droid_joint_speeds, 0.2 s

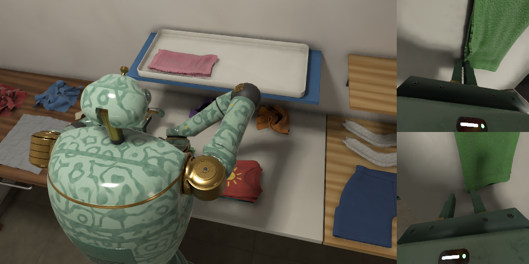R joints 107 15 -129 128 -133 70 10, 332 -77 55, 13 0 -99, 99 -1 13, 36. L joints 53 20 -52 81 110 -140 10, 465 146 16, -26 0 -97, -97 -1 26, 6. Torso joints 317. Base. Camera -476 -388 1217, 64 19 -74, 24 -97 -4

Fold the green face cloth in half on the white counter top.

[0.00, 0.00, 0.00, 0.00, 0.00, 0.00, 0.00, 0.67, 0.00, 0.02, -0.01, 0.02, 0.05, -0.01, 0.02, 0.94, 0.000, 0.000, 0.000, 0.00]
